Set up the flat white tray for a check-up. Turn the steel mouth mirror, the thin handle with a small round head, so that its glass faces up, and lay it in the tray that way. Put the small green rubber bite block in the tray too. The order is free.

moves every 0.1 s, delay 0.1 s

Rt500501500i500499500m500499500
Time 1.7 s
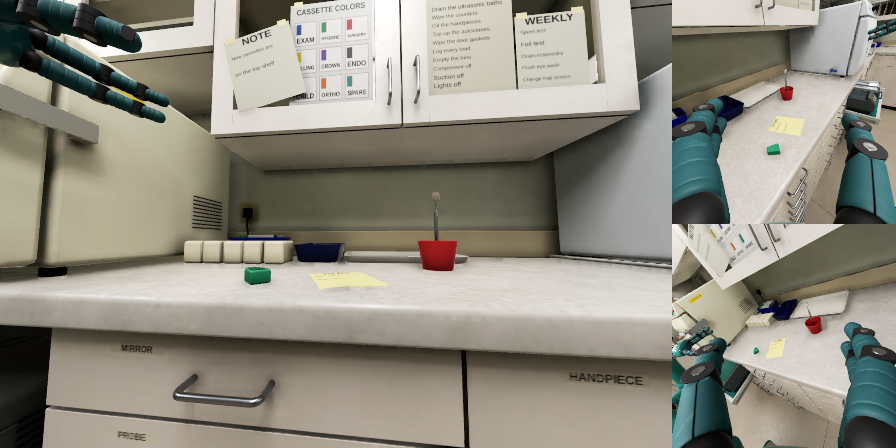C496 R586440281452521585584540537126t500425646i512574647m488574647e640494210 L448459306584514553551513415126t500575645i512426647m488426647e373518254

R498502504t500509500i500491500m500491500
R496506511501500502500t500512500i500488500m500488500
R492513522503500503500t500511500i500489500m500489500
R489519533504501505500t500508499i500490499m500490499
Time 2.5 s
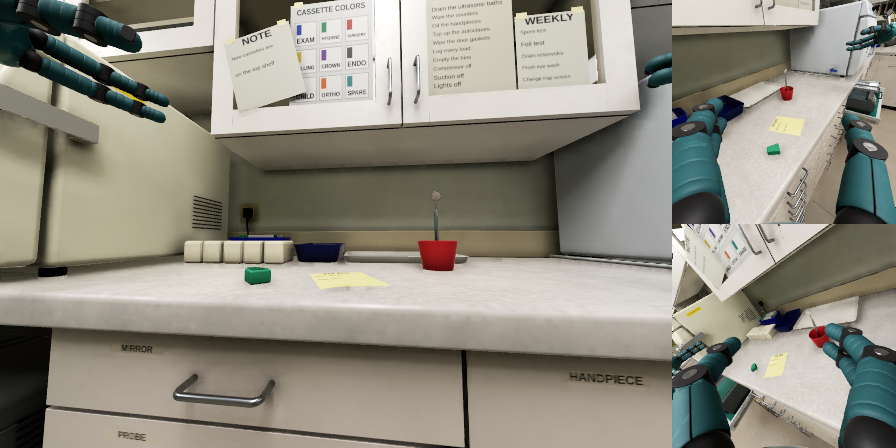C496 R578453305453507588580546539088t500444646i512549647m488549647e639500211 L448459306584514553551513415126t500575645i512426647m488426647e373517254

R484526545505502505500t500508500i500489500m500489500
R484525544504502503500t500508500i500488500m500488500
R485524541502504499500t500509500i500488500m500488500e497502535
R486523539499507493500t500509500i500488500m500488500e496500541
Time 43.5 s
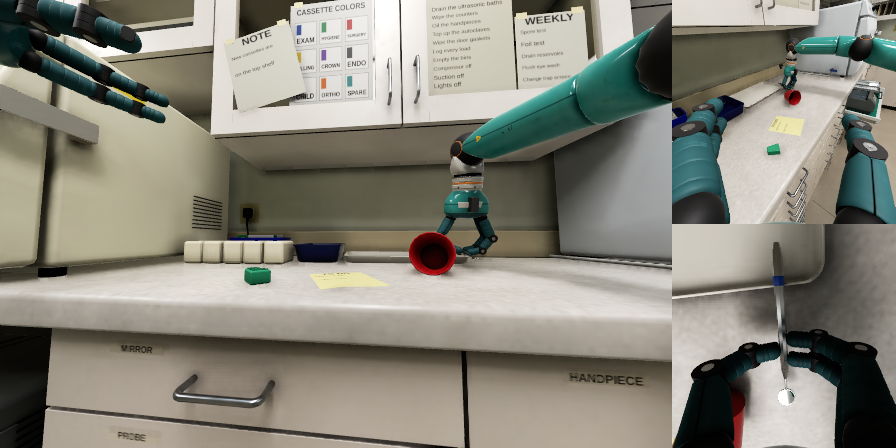C496 R574512379503598519599500485005t500488629i512510631m488510630e584459293 L448459306584514553551513415126t500575645i512426647m488426647e373518254

R500503504
R500505505
R501506505
R500507504
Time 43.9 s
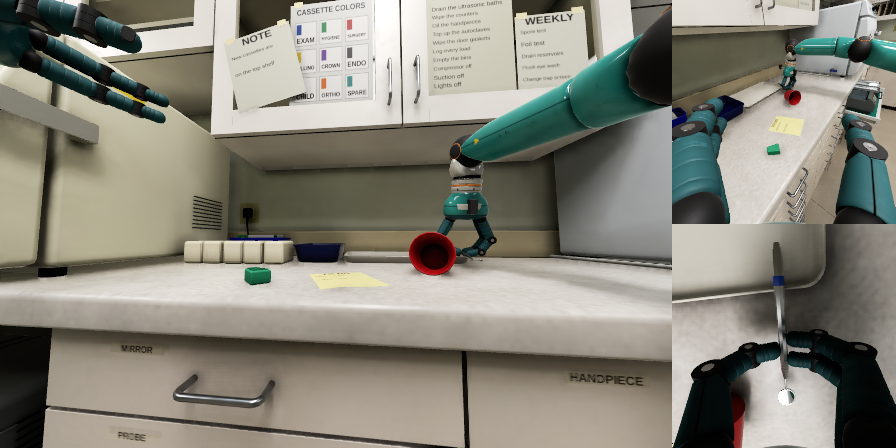C496 R574513380503598520599500485005t500488629i512510631m488510630e581461295 L448459306584514553551513415126t500575645i512426647m488426647e373518254

R500507503
R500506502
R500505501
R501503500
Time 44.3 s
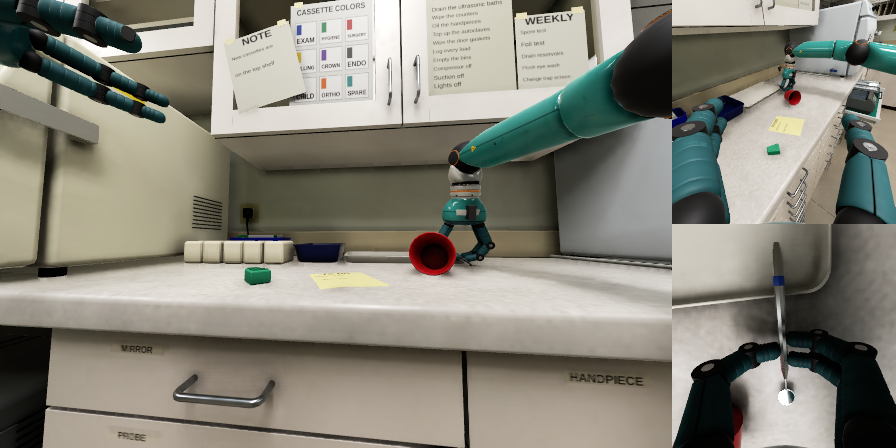C496 R574516382503598520599500485005t500488629i512510631m488510630e579463296 L448459306584514553551513415126t500575645i512426647m488426647e373518254

R501502500t500502499i500498499m500498499
Rt500501500i500499500m500499500
Rt500499500i500501500m500501500
Rt500498500i500502500m500502500
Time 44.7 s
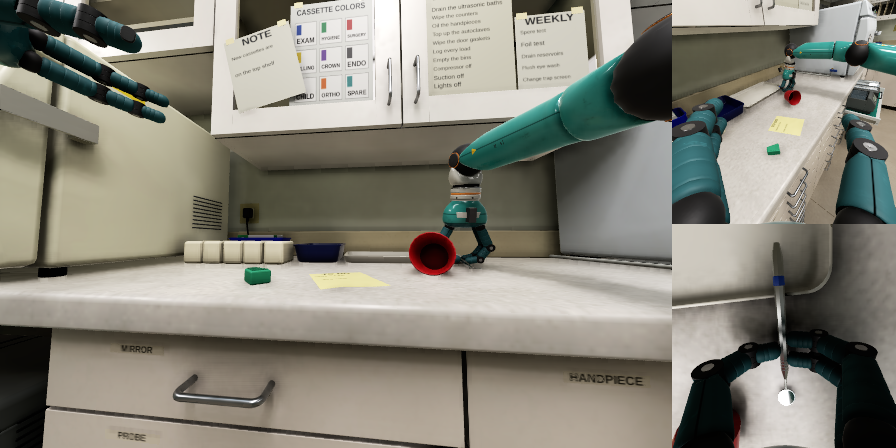C496 R574517382503598520599500485005t500488630i512510631m488510630e579463296 L448459306584514553551513415126t500575645i512426647m488426647e373518254

Rt500496500i500504500m500504500
Rt500495500i500505500m500505500
Ri500505500
Rm500503500
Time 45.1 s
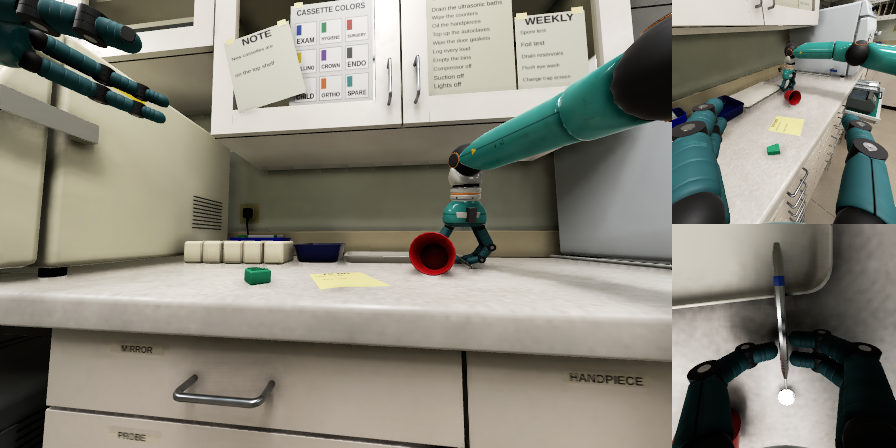C496 R574517382503598520599500485014t500483630i512514631m488515630e579463296 L448459306584514553551513415126t500575645i512426647m488426647e373518254

Ri500502499
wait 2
R500499500
R499497499
R499493498
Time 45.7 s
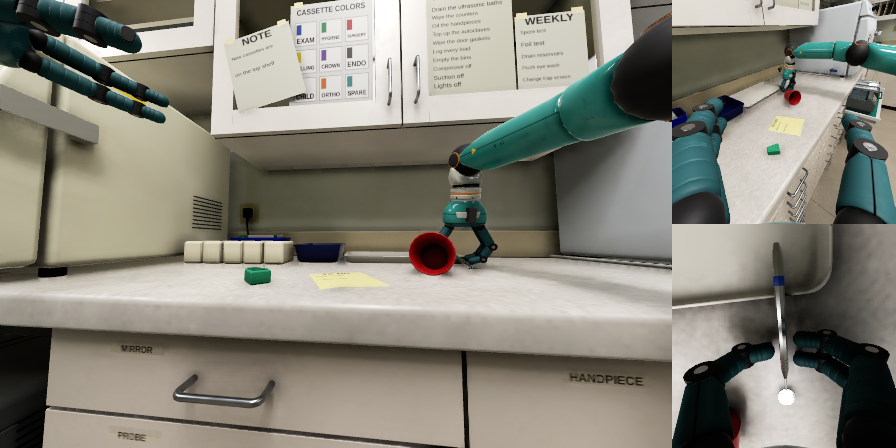C496 R574516381503598520599500485018t500482630i512517630m488517630e580462295 L448459306584514553551513415126t500575645i512426647m488426647e373518254

R500491498
R499489498501499500500
R499487498502499500500
R500485498502500500500
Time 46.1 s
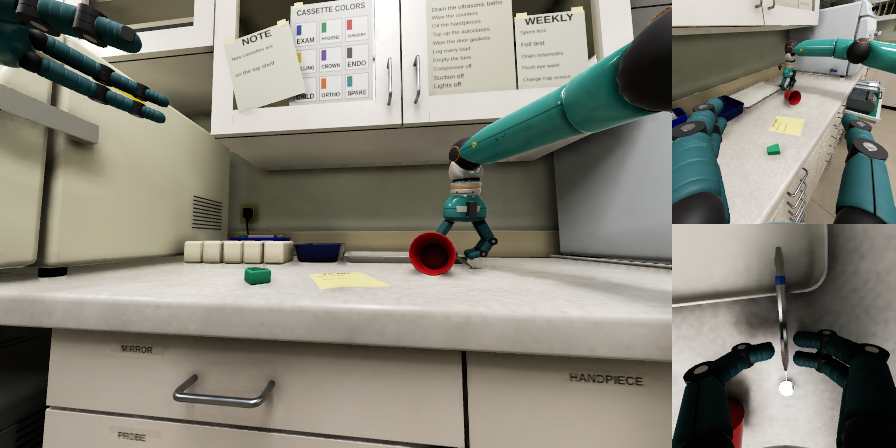C496 R574512381503598521599500486018t500482630i512517630m488517630e582459294 L448459306584514553551513415126t500575645i512426647m488426647e373518254

R499485498502500500500
R499489498502500500500
R500493499502500500500
hold
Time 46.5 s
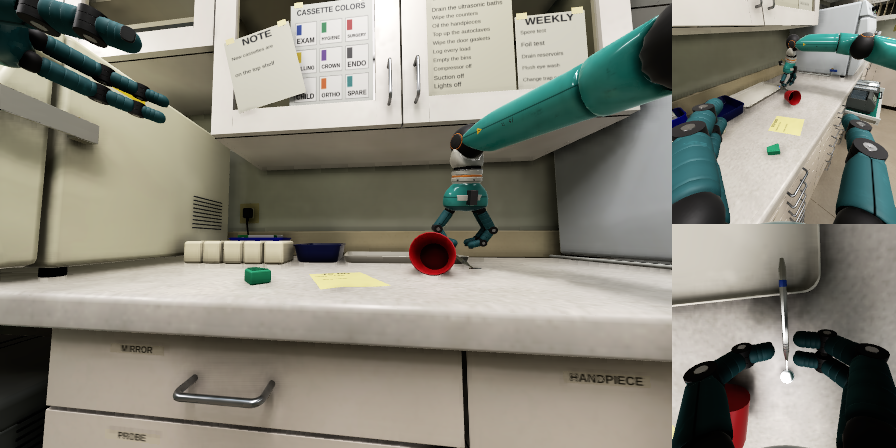C496 R573507380503597524599500486018t500482630i512517630m488517630e585456292 L448459306584514553551513415126t500575645i512426647m488426647e373518254

hold
R500500500
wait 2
Rt500494506i500506506m500507506
Rt500476516i500524516m500524516
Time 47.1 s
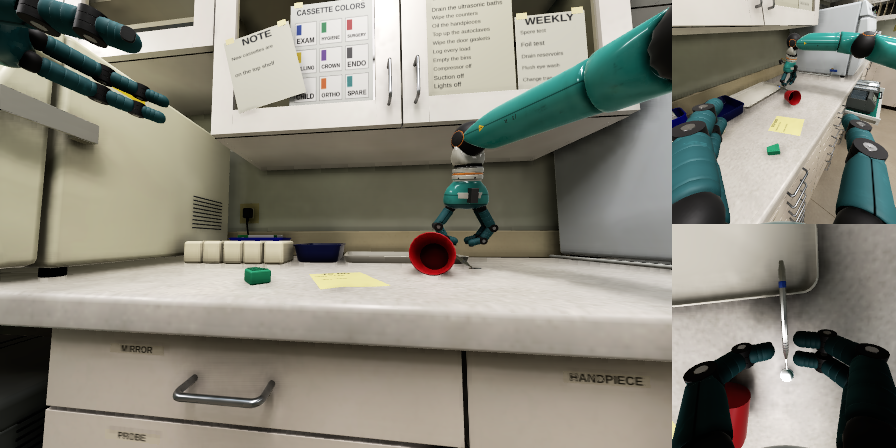C496 R573506380503597524599501486020t500481631i512518632m488518632e585456292 L448459306584514553551513415126t500575645i512426647m488426647e373518254

Rt500460517i500544517m500544517
Rt500455510i500549509m500549509
Rt500466501m500534501
Rt500480498m500517498
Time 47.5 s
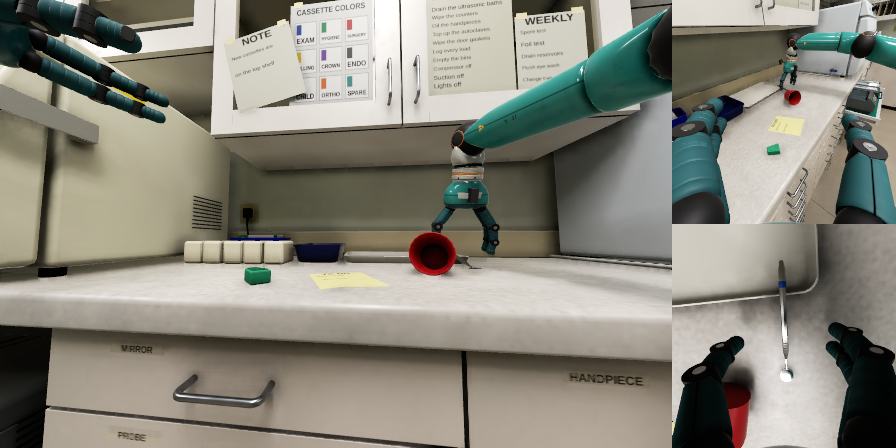C496 R573506380503597524599501486123t500431647i512571648m488571648e585456292 L448459306584514553551513415126t500575645i512426647m488426647e373518254

Rt500491498
hold
Rt500503500i500497500m500496500
Rt500512500i500489500m500488500
Ri500489500
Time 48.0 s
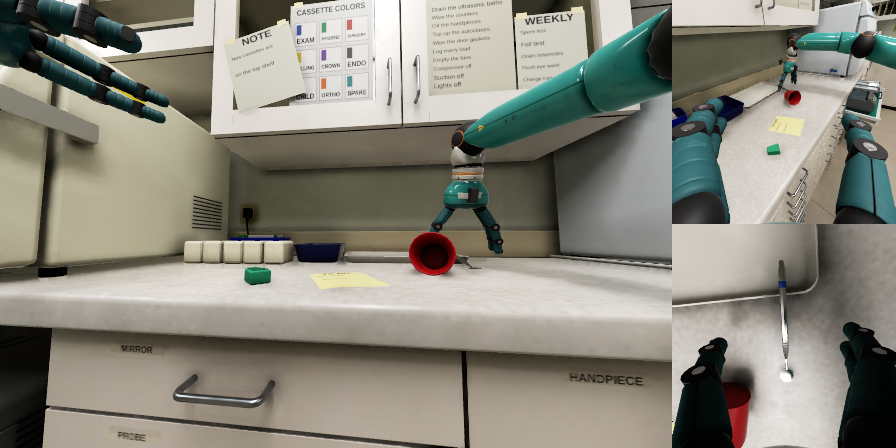C496 R573506380503597524599501486122t500430647i512569647m488568647e585456292 L448459306584514553551513415126t500575645i512426647m488426647e373518254

Rt500509499i500490499m500490499
Rt500507499i500490499m500490499
Rt500506499i500489499m500489499
Rt500506500i500488500m500488500
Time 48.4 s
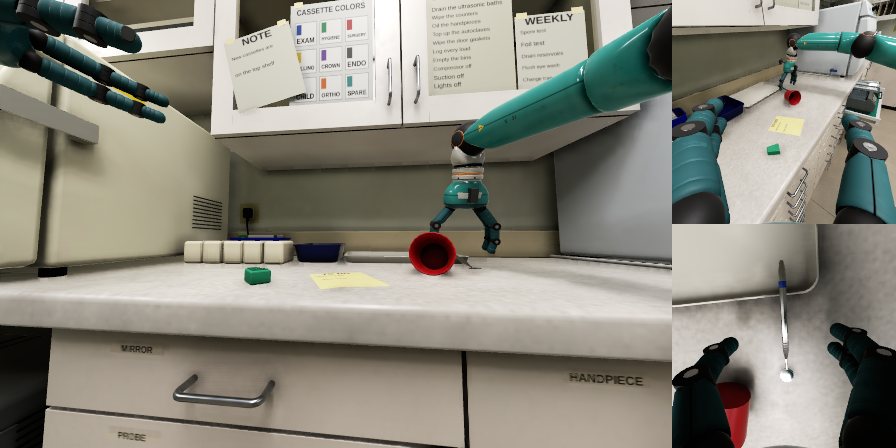C496 R573506380503597524599501486096t500441646i512554646m488555646e585456292 L448459306584514553551513415126t500575645i512426647m488426647e373518254

Rt500507500i500487500m500487500
Rt500507500i500487500m500487500
Rt500508500i500488500m500488500
Rt500508500i500488500m500488500
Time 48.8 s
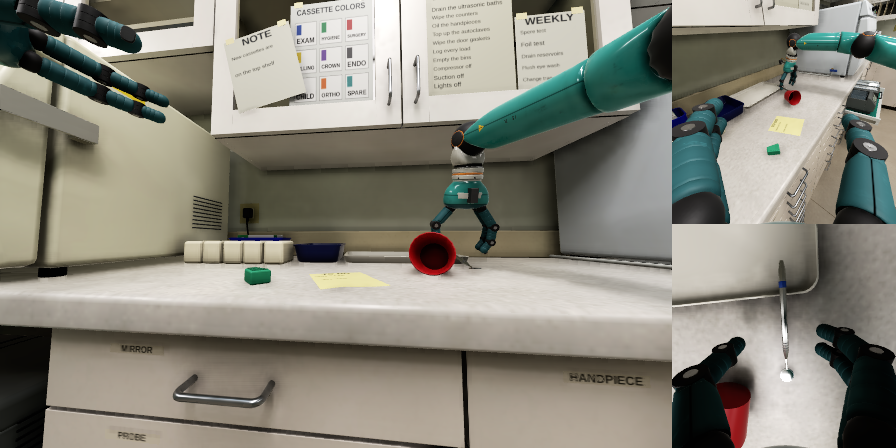C496 R573506380503597524599501486070t500451646i512538646m488538646e585456292 L448459306584514553551513415126t500575645i512426647m488426647e373518254

Rt500509500i500488500m500488500
Rt500509500i500488500m500488500
Rt500510500i500488500m500488500
Rt500512500i500489500m500489500
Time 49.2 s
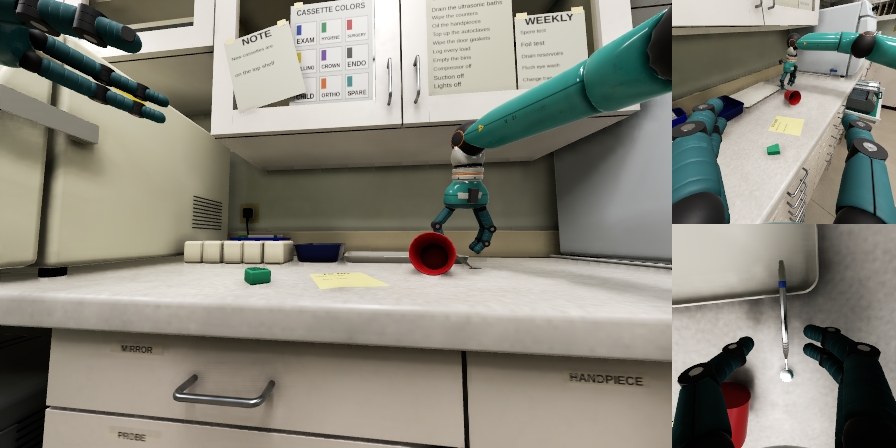C496 R573506380503597524599501486045t500462646i512524647m488524647e585456292 L448459306584514553551513415126t500575645i512426647m488426647e373518254

Rt500512500i500495500m500495500
Rt500512500i500496500m500495500
Rt500513500
Rt500503499i500496499m500497499
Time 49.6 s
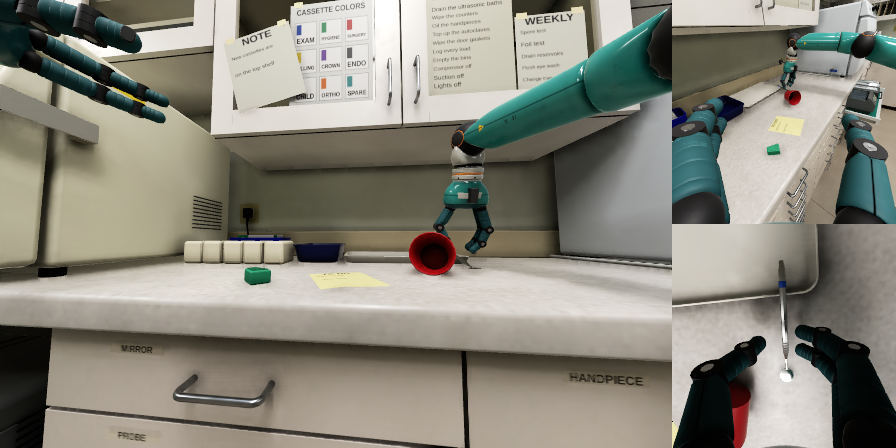C496 R573506380503597524599501486027t500475646i512519647m488519647e585456292 L448459306584514553551513415126t500575645i512426647m488426647e373518254

Rt500510496i500490497m500491497
Rt500503499i500499500m500499500
Rt500510498i500496499m500495499
Rt500499502i500504502m500504502
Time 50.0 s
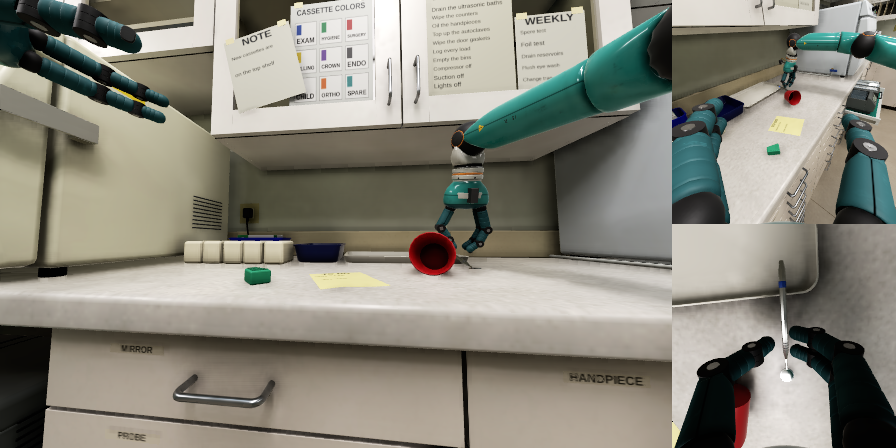C496 R573506380503597524599501486015t500482644i512515645m488515645e585456292 L448459306584514553551513415126t500575645i512426647m488426647e373518254

Rt500500501i500500501m500500501
Rt500497502i500504501m500504501
hold
R500501500
R500501501i500501500
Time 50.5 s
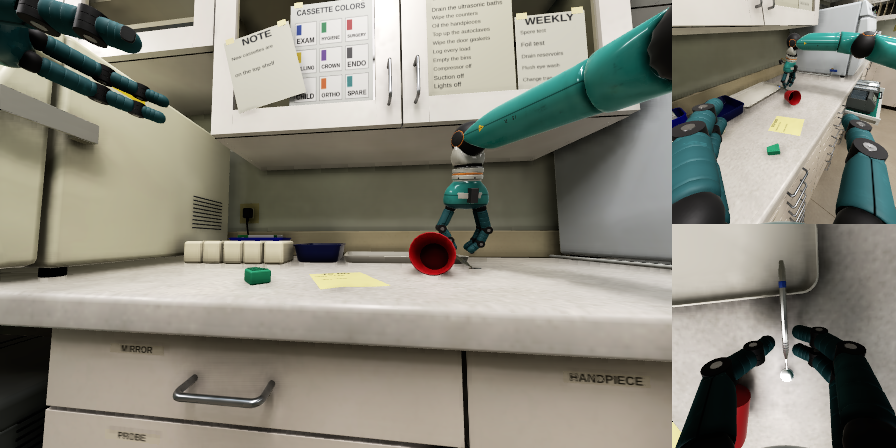C496 R573506380503597524599501486020t500481646i512518646m488517646e585456292 L448459306584514553551513415126t500575645i512426647m488426647e373518254

R500501501
R500501500499500500500
R500501500
R500501501
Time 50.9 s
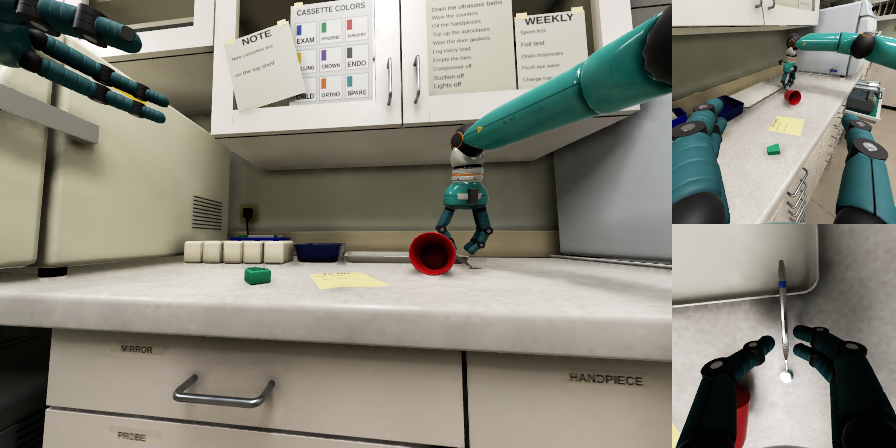C496 R573507380503597524599500486020t500481646i512518646m488518646e584456293 L448459306584514553551513415126t500575645i512426647m488426647e373518254

R500501501
hold
R500501500
R500502501
hold
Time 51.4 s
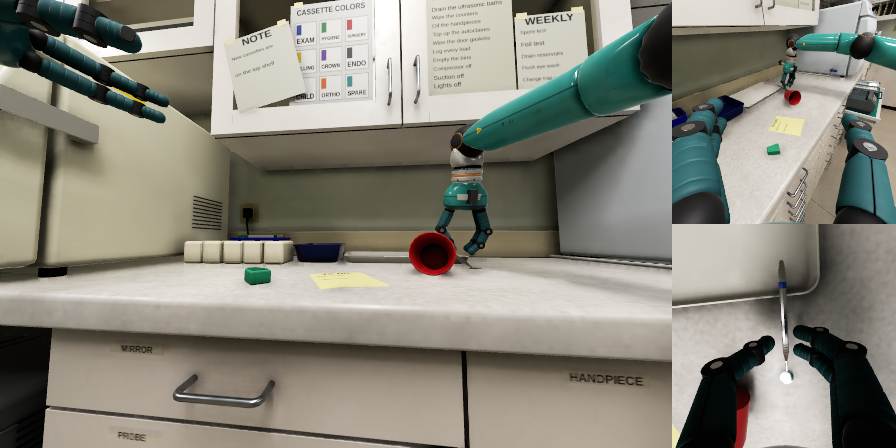C496 R573507381503597524599500486020t500481646i512518646m488518646e584457293 L448459306584514553551513415126t500575645i512426647m488426647e373518254

R500501500499500500500
R500501500
R500501501
R501501501
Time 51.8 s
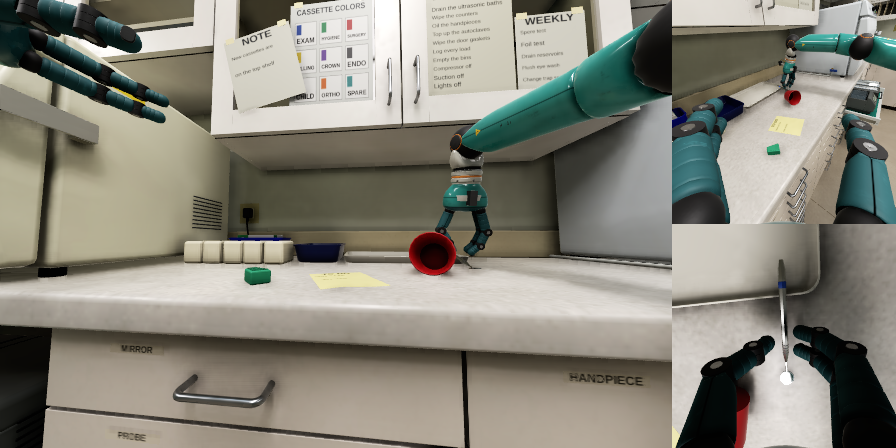C496 R573508381503597523599500486020t500481646i512518646m488518646e582457294 L448459306584514553551513415126t500575645i512426647m488426647e373518254

hold
R500501500
R500501500
R501501501
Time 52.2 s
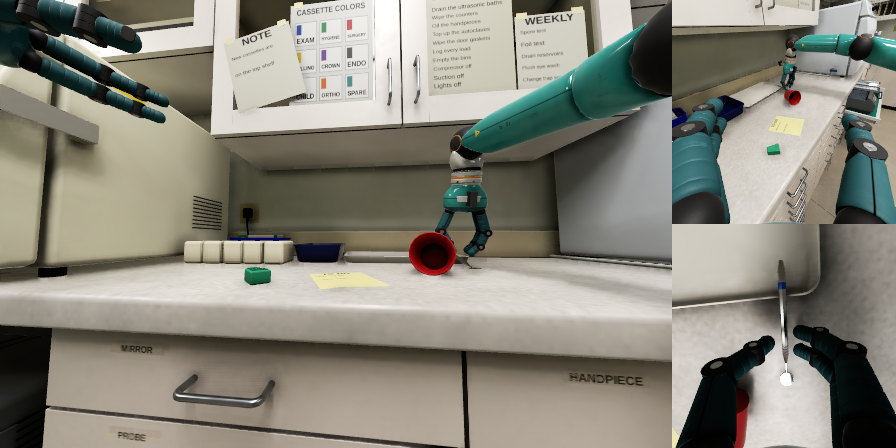C496 R574508381503597523599500486020t500481646i512518646m488518646e582458294 L448459306584514553551513415126t500575645i512426647m488426647e373518254

R501501501499500500500
hold
R499501500
R500502500
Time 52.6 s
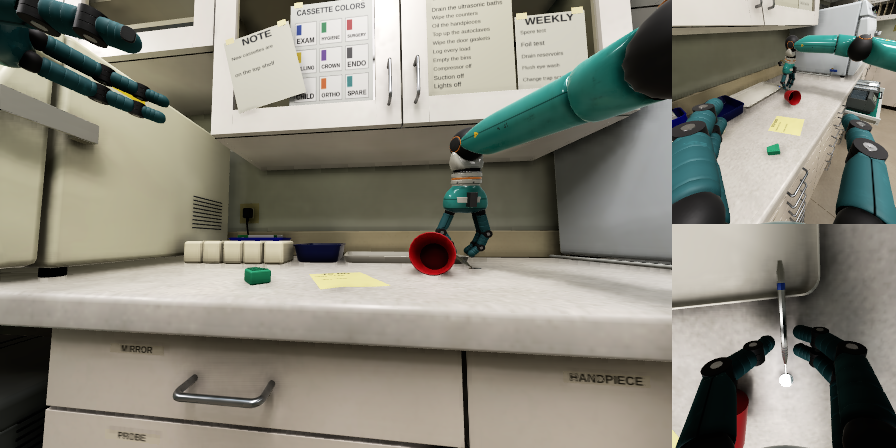C496 R574509381503598522599500486020t500481646i512518646m488518646e581458294 L448459306584514553551513415126t500575645i512426647m488426647e373518254

hold
R500502501
R500502501
R500503501
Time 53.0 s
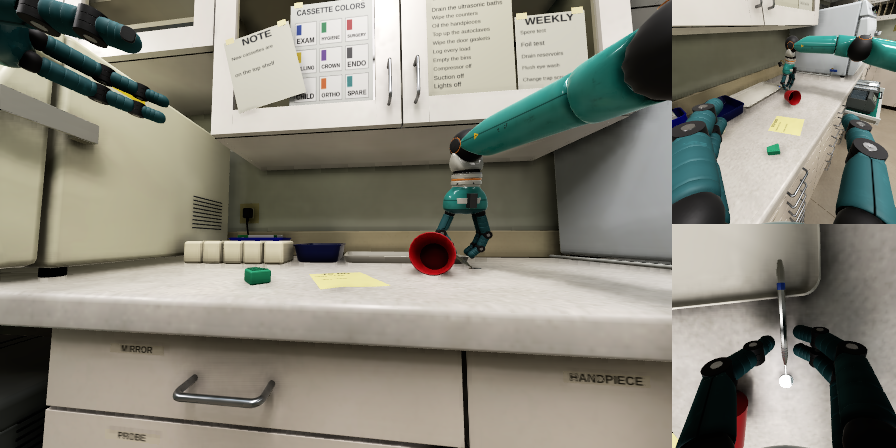C496 R574509381503598522599500486020t500481646i512518646m488518646e581459294 L448459306584514553551513415126t500575645i512426647m488426647e373518254

R500503501
R500504501
R500504501
R500504501
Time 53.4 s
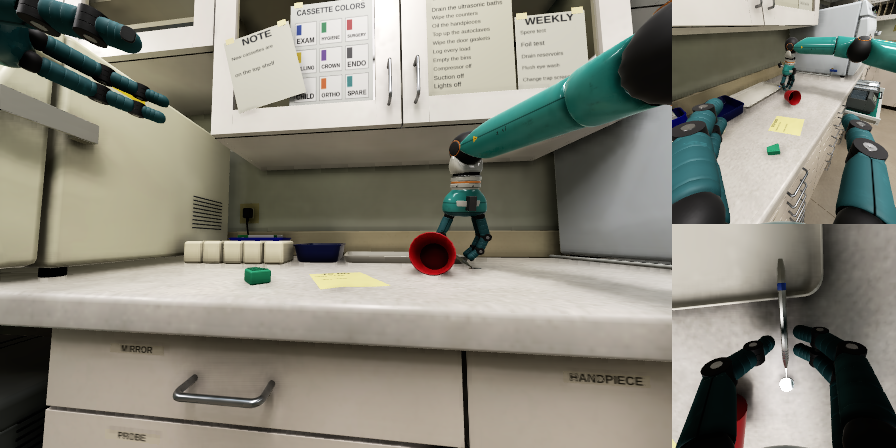C496 R574511382503598522599500486020t500481646i512518646m488518646e581460295 L448459306584514553551513415126t500575645i512426647m488426647e373518254

R500503501
R500503501
hold
R500502500
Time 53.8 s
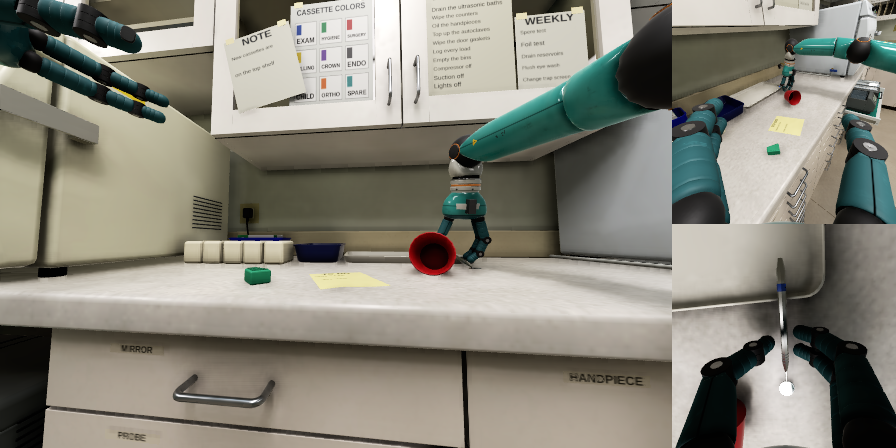C496 R574512382503598522599500486020t500481646i512518646m488518646e580461295 L448459306584514553551513415126t500575645i512426647m488426647e373518254

hold
hold
hold
Rt500505500i500495500m500495500
hold
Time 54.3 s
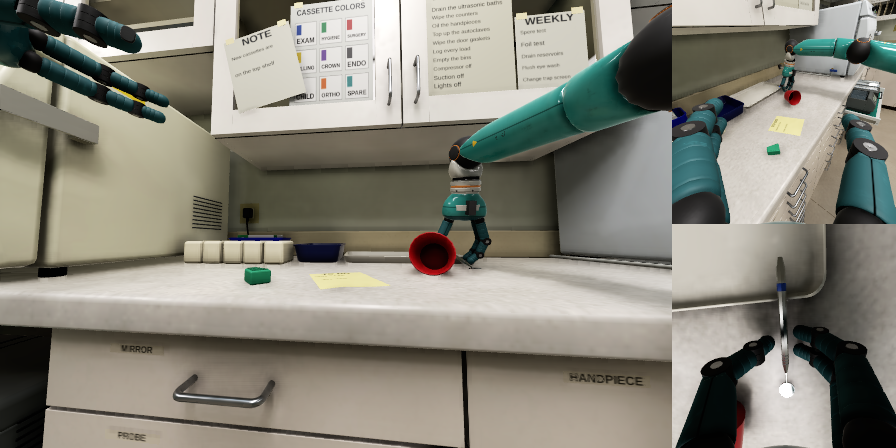C496 R574513382503598522599500486018t500482646i512517647m488517647e580461295 L448459306584514553551513415126t500575645i512426647m488426647e373518254

Rt500505500i500495500m500495500
Rt500505500i500495500m500495500
Rt500505500i500495500m500495500
Rt500505500i500495500m500495500
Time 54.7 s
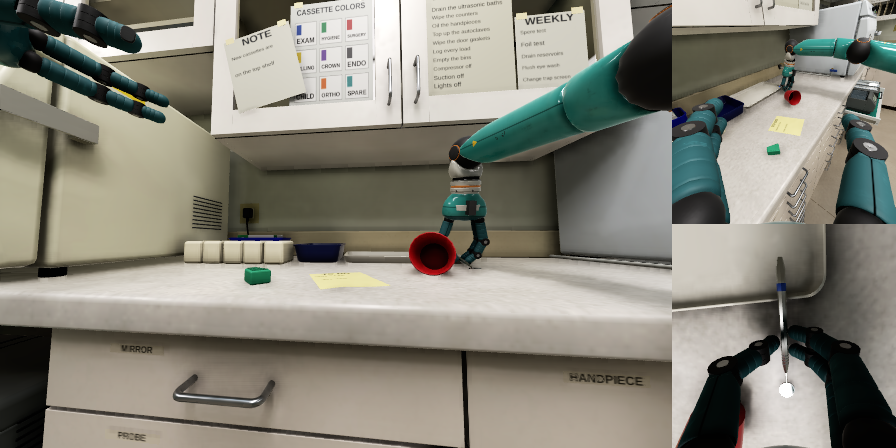C496 R574513382503598522599500486006t500488646i512512647m488511647e580461295 L448459306584514553551513415126t500575645i512426647m488426647e373518254

Rt500502499i500499499m500499499
Rt500504498i500498499m500498499
hold
R500499500t500505498i500496499m500496499
R500498500
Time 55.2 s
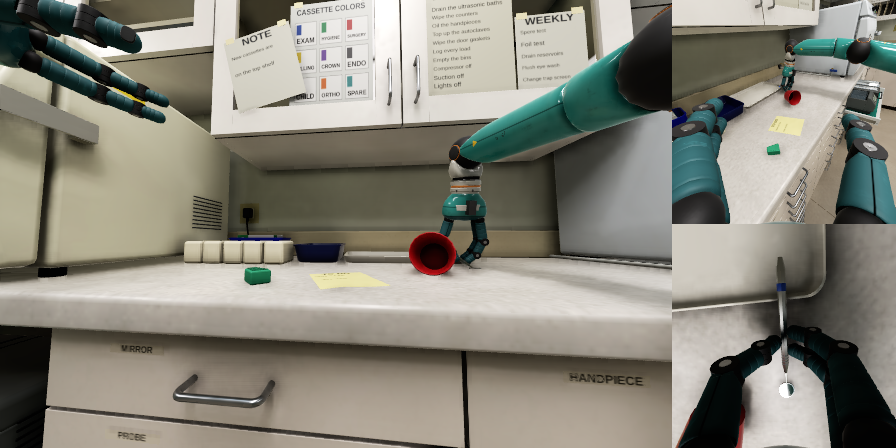C496 R574513382503598522599500486005t500489646i512511647m488511647e580461295 L448459306584514553551513415126t500575645i512426647m488426647e373518254

R500496500
R500495500
R500493500
R499491499
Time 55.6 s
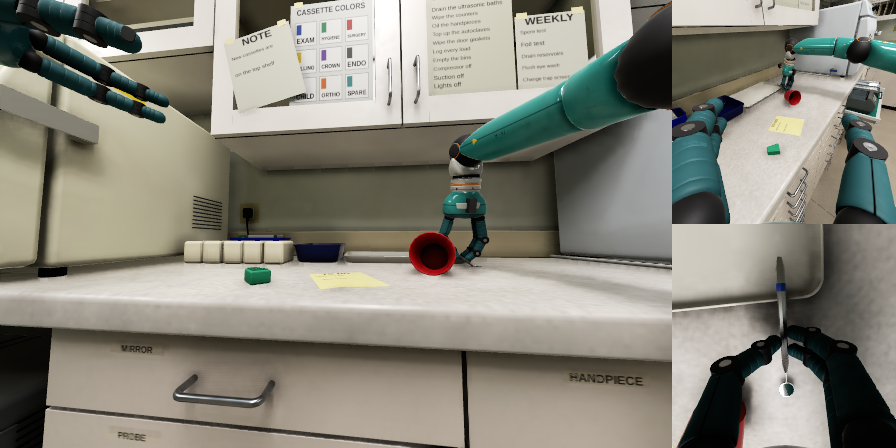C496 R574511382503598522599500486005t500489646i512511647m488511647e580460295 L448459306584514553551513415126t500575645i512426647m488426647e373518254

R499489498
R500490498
R500493499
hold
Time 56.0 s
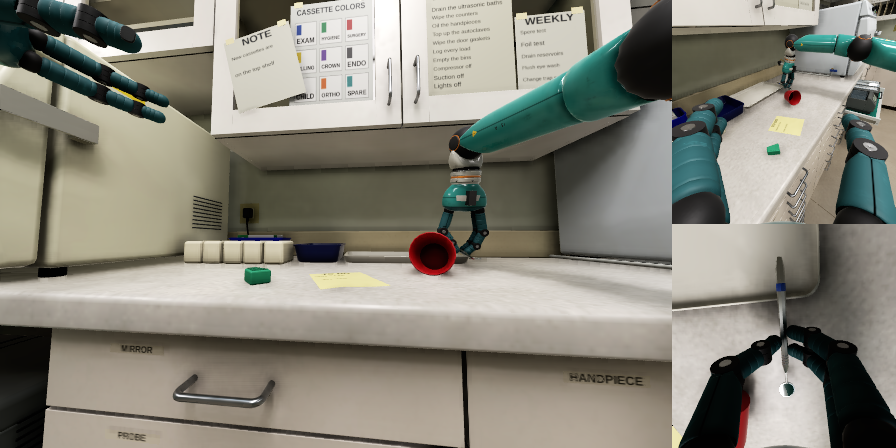C496 R574507381503598522599500486005t500489646i512511647m488511647e580458295 L448459306584514553551513415126t500575645i512426647m488426647e373518254

R500499500
hold
hold
R499499502500502501500
R499499503501505503500
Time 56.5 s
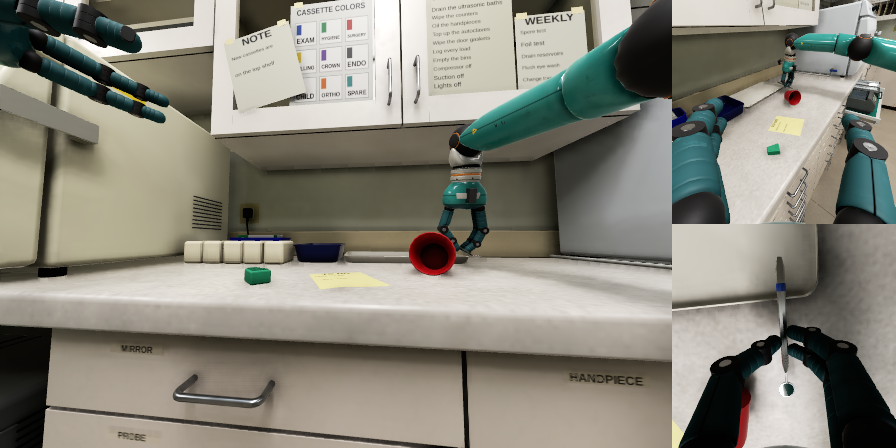C496 R574506382503598522599501485005t500489646i512511647m488511647e579458295 L448459306584514553551513415126t500575645i512426647m488426647e373518254

R497499505502509505500
R498499508503513508500
R496499509504515509500
R496499509504516509500
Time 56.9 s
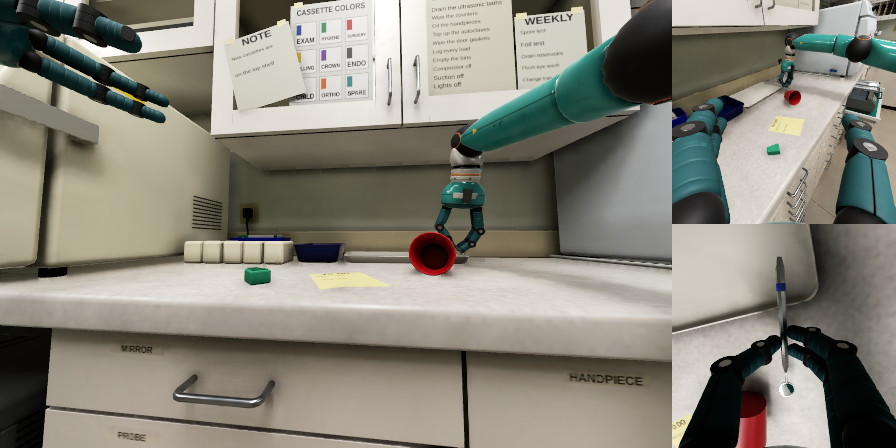C496 R572506385497597526594512468005t500489646i512511647m488511647e577459295 L448459306584514553551513415126t500575645i512426647m488426647e373518254

R496498510504516509500
R495498510504516510500
R495498510505516510500
R496498510505516509500
